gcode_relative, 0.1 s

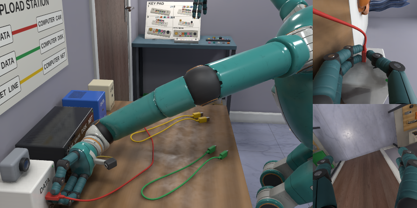R 528 -341 299, 0 0 -100, 0 100 0, 126, tips 0 -75 146, 12 74 147, -12 74 147. L 511 763 53, -14 99 -10, 2 10 99, 6, tips 0 11 145, 12 -12 146, -12 -12 147. Base. Camera 116 1188 474, 36 -85 -38, -92 -39 1

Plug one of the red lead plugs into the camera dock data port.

T2 G91 G1 X0.0 Y0.0 Z0.0 A0.0 B0.0 C0.0 S10.9
T2 M100 (thumb) 0.0 1.7 0.1
T2 M100 (index) 0.0 -1.9 0.1
T2 M100 (middle) 0.0 -1.9 0.2
